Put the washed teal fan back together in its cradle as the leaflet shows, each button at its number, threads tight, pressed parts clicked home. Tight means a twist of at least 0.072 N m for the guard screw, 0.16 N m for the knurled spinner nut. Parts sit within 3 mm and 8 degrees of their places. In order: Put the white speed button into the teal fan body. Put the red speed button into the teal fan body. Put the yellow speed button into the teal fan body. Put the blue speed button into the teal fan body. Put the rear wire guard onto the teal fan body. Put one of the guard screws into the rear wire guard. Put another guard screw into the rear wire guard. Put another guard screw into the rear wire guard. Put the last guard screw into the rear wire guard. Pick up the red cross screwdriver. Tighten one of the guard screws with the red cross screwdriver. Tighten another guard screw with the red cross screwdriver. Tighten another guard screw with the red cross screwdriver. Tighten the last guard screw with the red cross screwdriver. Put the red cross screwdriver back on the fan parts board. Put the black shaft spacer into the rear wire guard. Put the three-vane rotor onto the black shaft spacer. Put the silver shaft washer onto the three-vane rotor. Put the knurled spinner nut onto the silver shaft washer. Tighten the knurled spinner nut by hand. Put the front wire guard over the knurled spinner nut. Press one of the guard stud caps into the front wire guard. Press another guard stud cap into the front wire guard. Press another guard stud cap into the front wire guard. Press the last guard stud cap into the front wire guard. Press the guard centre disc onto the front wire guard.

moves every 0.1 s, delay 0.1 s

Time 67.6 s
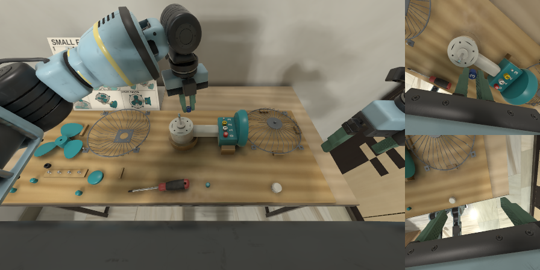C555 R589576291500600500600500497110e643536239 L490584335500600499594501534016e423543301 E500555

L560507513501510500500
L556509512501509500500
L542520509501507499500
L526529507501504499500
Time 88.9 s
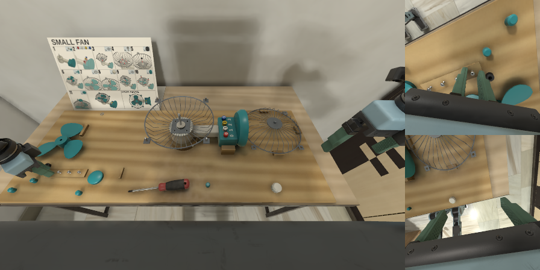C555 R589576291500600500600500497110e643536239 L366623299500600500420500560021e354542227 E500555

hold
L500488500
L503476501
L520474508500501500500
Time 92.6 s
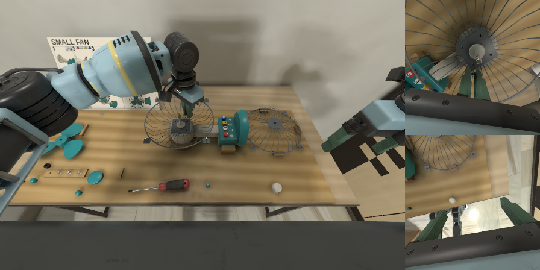C555 R589576291500600500600500497110e643536239 L489598342500600500429500571008e423547301 E500555

L497503497
L497504497
L498505498
L499506500
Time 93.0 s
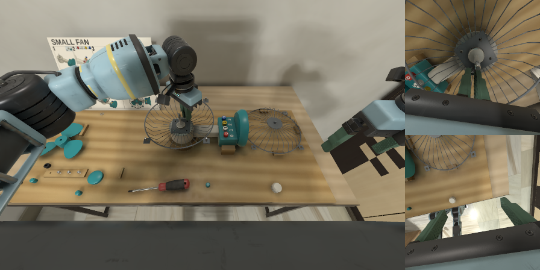C555 R589576291500600500600500497110e643536239 L487599340500600500430500571008e421548300 E500555

L500506500
L500506500
L500505500
L500505500
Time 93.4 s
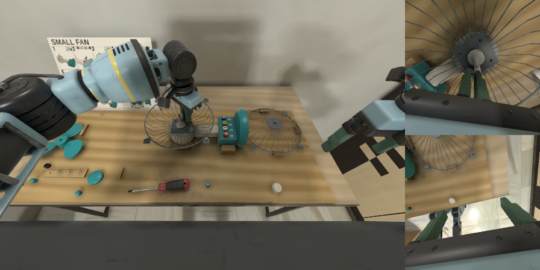C555 R589576291500600500600500497110e643536239 L487602340500600500430500571008e421549300 E500555

L500506500
L500506500
L500500500
hold
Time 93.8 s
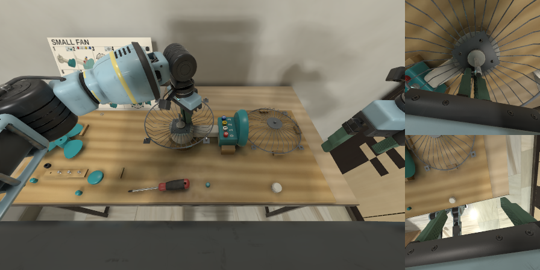C555 R589576291500600500600500497110e643536239 L487603341500600500430500571008e421550300 E500555

hold
hold
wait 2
L500500500500500500512
hold
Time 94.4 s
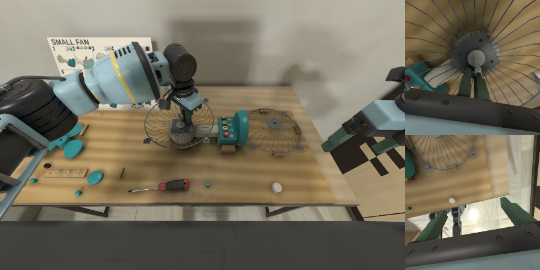C555 R589576291500600500600500497110e643536239 L487603340500600500430500571008e421550300 E500555

hold
hold
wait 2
L500490500
L499478500500500500503
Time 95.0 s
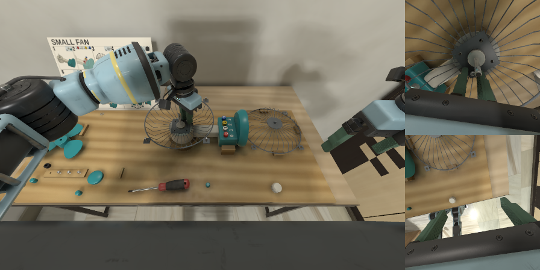C555 R589576291500600500600500497110e643536239 L487603340500600500430500571020e421550300 E500555

L496464499501501500500
L490457496500504500500
L472465488500511500500
L454482481500519500500e453491486
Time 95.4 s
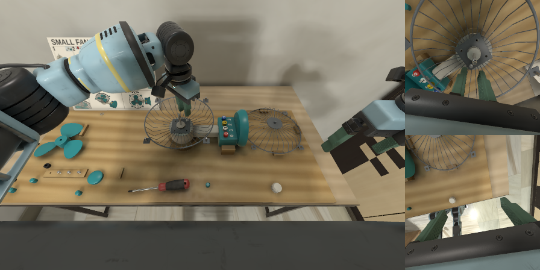C555 R589576291500600500600500497110e643536239 L485590340500600500431500573023e419544300 E500555

L444498477500522500500e446498480
L442506476499523500500e445504474
L443510476499523500500e448507470
L444513476500523500500e449506465
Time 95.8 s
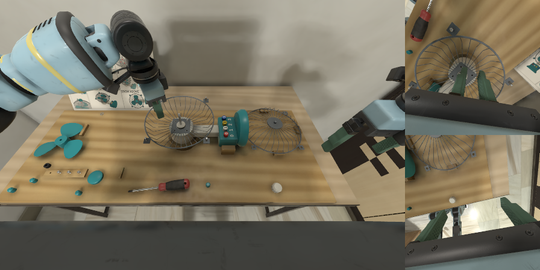C555 R589576291500600500600500497110e643536239 L464586331501600501456500590023e397542292 E500555

L444516477500523500500
L444518477499523501500
L445518477499522501500
L446520477500522500500
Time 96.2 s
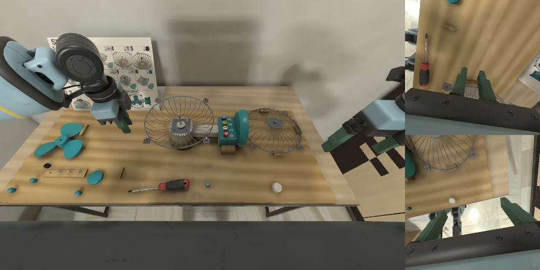C555 R589576291500600500600500497110e643536239 L439592321501600501489500599023e377545276 E500555

L445520478500522500500
L445519478500522500500
L446519478500522500500
L446519478500522500500
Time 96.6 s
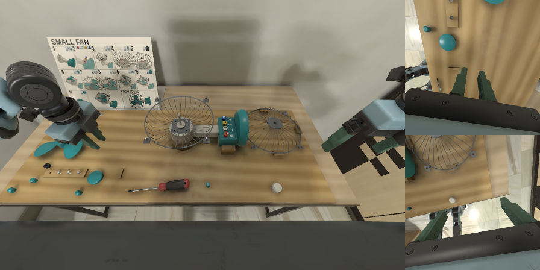C555 R589576291500600500600500497110e643536239 L415601312501600500521499598023e362546256 E500555

L446519478500522500500
L448519478500521500500
L454517481500519500500
L460514484500517500500
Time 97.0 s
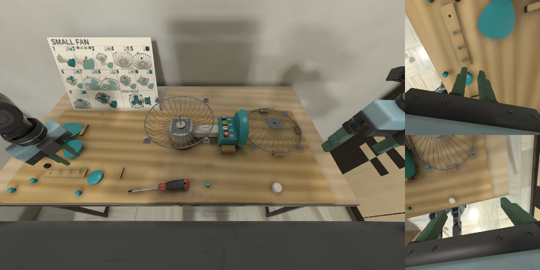C555 R589576291500600500600500497110e643536239 L395608304501600500548499588023e355544235 E500555

L468511487500514500500
L477508490500510501500
L487505495500505501500
hold
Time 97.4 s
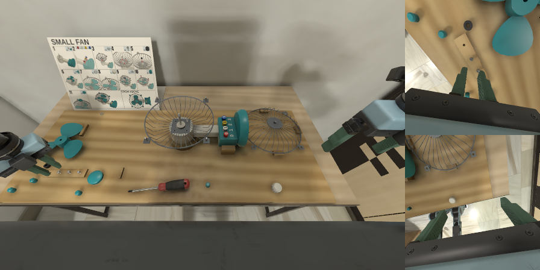C555 R589576291500600500600500497110e643536239 L378614297501600500568500574023e354541226 E500555

L500500500
hold
L500501501
L497509504
L494517506
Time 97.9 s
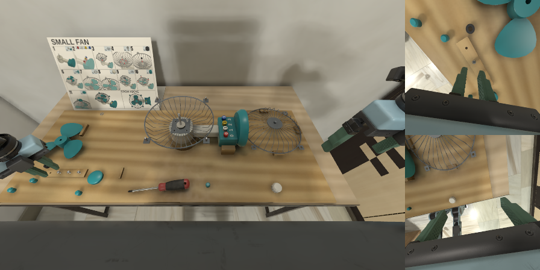C555 R589576291500600500600500497110e643536239 L377614297500600500569500573023e354541225 E500555

L494519506
L497517503
L499510501
hold
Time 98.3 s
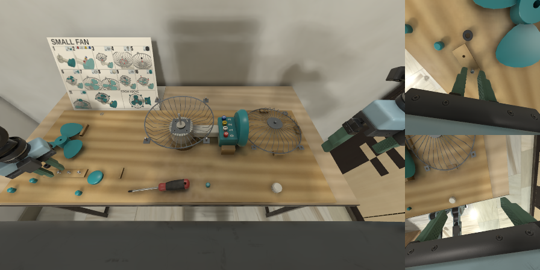C555 R589576291500600500600500497110e643536239 L375622299500600500569500573023e354543228 E500555

hold
hold
L500500500500500500477
hold
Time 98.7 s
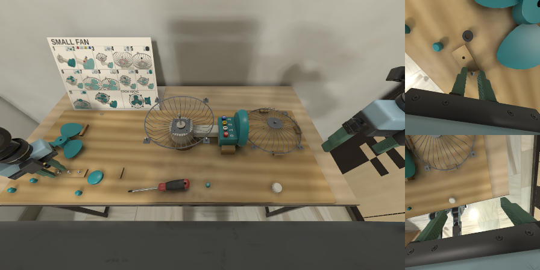C555 R589576291500600500600500497110e643536239 L375623299500600500569500573020e354543228 E500555

hold
hold
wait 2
L500487500
L503476502
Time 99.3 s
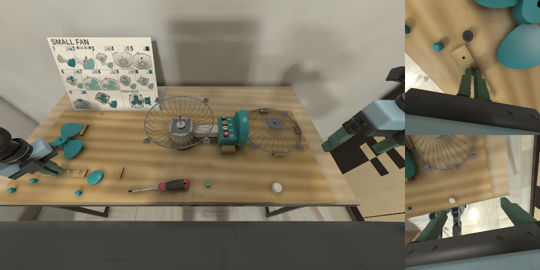C555 R589576291500600500600500497110e643536239 L375623299500600500569500573008e354543229 E500555

L519474508
L537478514500501500500
L547479518e504504530
L550479520
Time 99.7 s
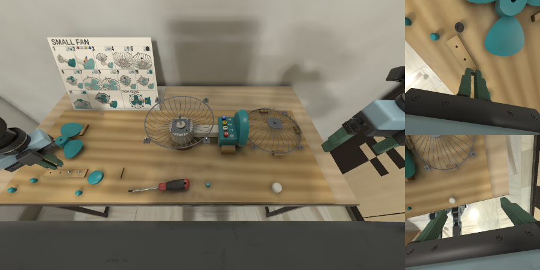C555 R589576291500600500600500497110e643536239 L383613302500600500569500572008e354543232 E500555

L552478521
L553479520
L552478520500501500500
L552478520
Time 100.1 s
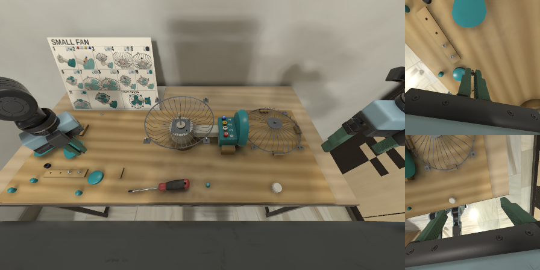C555 R589576291500600500600500497110e643536239 L402605309500600500569500572008e359545248 E500555

L552478521e525497547
L551478521
L551478521
L552479520500501500500
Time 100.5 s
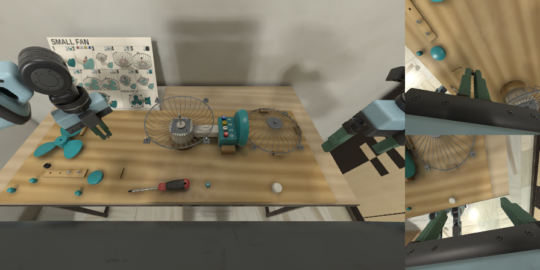C555 R589576291500600500600500497110e643536239 L428594319500600500570500572008e370545268 E500555

L553481520
L554483521
L554488522e545491534
L554492522
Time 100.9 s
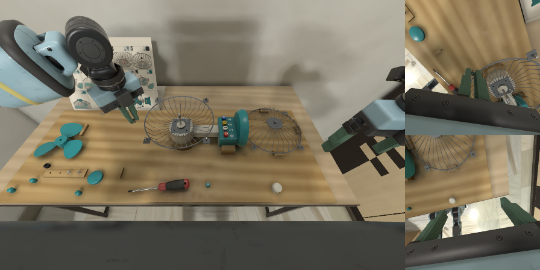C555 R589576291500600500600500497110e643536239 L451585327500600500570500571008e387543286 E500555

L554496521500501500500
L550503519
L535517514
L517530507501500499500
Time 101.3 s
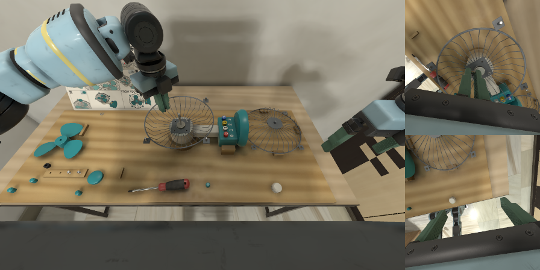C555 R589576291500600500600500497110e643536239 L474584336500600499571501571008e408541297 E500555

L505531503
L500525501e499509499
L500514500
hold
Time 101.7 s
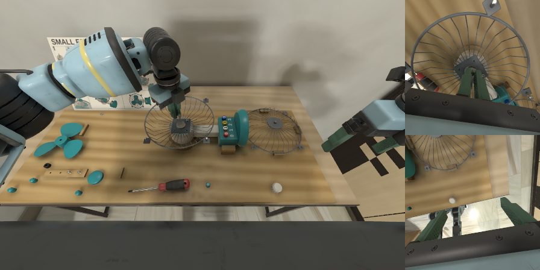C555 R589576291500600500600500497110e643536239 L478596338500600500571500571008e412546298 E500555

hold
hold
L499500501
L498502502
L497504503
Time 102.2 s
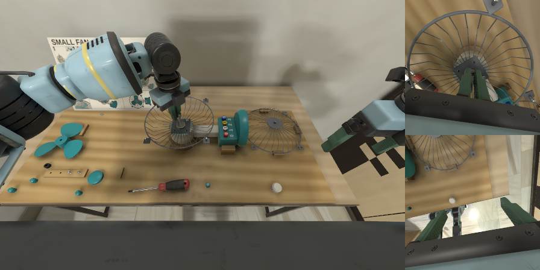C555 R589576291500600500600500497110e643536239 L478597338500600500571500571008e412547298 E500555

L496504503
L497504503
L497504503
L498504503
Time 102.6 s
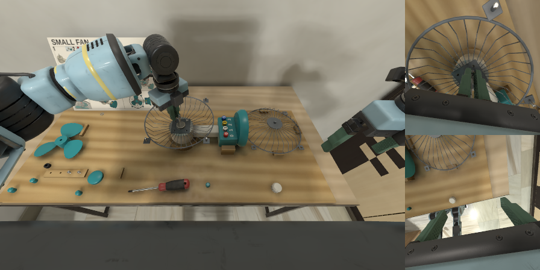C555 R589576291500600500600500497110e643536239 L477598339500600500571500571008e412547298 E500555

L498504502
L499505501
L500506500
L500506500
